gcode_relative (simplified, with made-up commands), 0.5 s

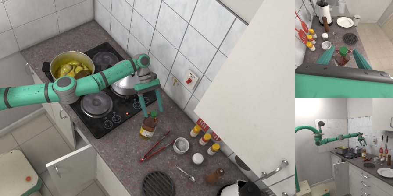R 738 -524 1178, -20 -74 -64, -97 26 0, 80. Camera 114 -887 2394, 45 31 -84, 74 -65 16

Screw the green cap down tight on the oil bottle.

G91 G1 X-1.2 Y-2.5 Z2.1 A0.1 B0.1 C28.4 S75.7
